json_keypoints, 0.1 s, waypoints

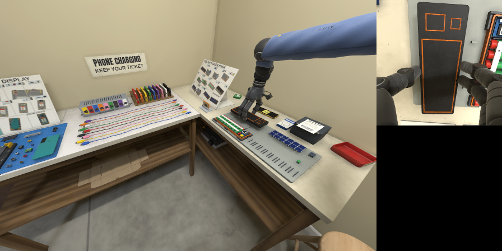R 896 -58 58, 0 0 -100, -79 62 0, 71, tips 0 -46 175, 15 47 177, -15 48 178. Camera 138 30 475, 74 31 -60, 38 -92 0
{"arm": {"points": [895.9, -58.8, 178.5, 931.4, -86.3, 58.3, 859.9, -30.2, 58.7], "thumb": [0.0, -45.7, 174.6], "index": [15.2, 47.4, 177.0], "middle": [-15.2, 48.1, 177.8]}}

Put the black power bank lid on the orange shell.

{"arm": {"points": [833.2, -8.2, 181.9, 861.6, -31.0, 61.4, 801.5, 16.3, 62.5], "thumb": [0.0, -24.7, 169.7], "index": [15.2, 27.4, 173.8], "middle": [-15.2, 32.6, 175.8]}}
